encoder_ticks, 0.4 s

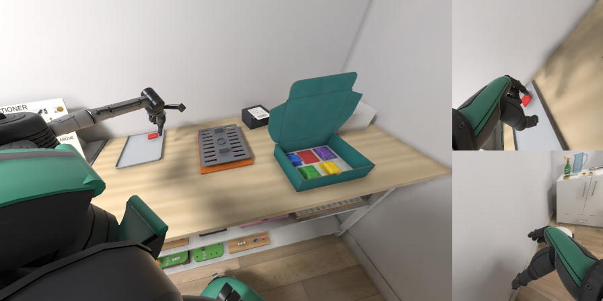R joints -10 10 1 143 131 104 -60, 354 -407 100, 65 -40 -64, -52 -85 -1, 96, tips 15 -12 123, 21 106 124, 4 106 125, -13 107 122, -28 104 102. L joints 104 94 -107 85 49 -66 47, 403 707 80, -25 22 -94, -64 -77 -1, 33, tips 15 -14 124, 15 -80 126, 6 -44 74, -10 -40 66, -21 -39 60. Torso joints 234. Base. Head 38 36. Camera 128 54 472, 55 49 -67, 61 -79 -8
1938,2165,2064,3680,3540,3230,1370,96,15,-12,123,21,106,124,4,106,125,-13,107,122,-28,104,102,3237,3115,835,3015,2609,1298,2586,33,15,-14,124,15,-80,126,6,-44,74,-10,-40,66,-21,-39,60,234,0,0,2048,2476,2458

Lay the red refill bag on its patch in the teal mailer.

1938,2165,2064,3679,3540,3230,1370,96,15,-12,123,21,106,124,4,106,125,-13,107,122,-28,104,102,3190,3034,831,2729,2752,1446,2420,34,15,-14,124,15,-80,126,6,-44,73,-10,-40,66,-21,-39,60,234,0,0,2048,2475,2458
